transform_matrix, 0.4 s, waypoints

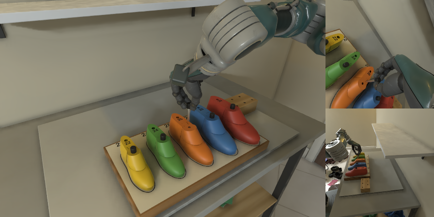R 436 -105 972, 1 -26 -97, 100 -3 2, 7, tips 15 35 124, 24 57 126, 6 58 125, -10 43 56, -22 42 51. Base. Camera 167 221 1226, 63 -56 -54, -67 -74 -1
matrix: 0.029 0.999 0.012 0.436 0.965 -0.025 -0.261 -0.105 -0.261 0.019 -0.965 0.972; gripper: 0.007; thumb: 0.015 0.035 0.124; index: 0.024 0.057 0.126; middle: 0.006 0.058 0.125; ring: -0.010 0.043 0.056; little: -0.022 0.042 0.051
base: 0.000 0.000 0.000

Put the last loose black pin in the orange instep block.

matrix: 0.013 1.000 -0.001 0.431 0.955 -0.013 -0.296 -0.104 -0.296 0.003 -0.955 0.972; gripper: 0.000; thumb: 0.016 0.040 0.123; index: 0.024 0.054 0.125; middle: 0.006 0.055 0.124; ring: -0.010 0.043 0.058; little: -0.021 0.041 0.053
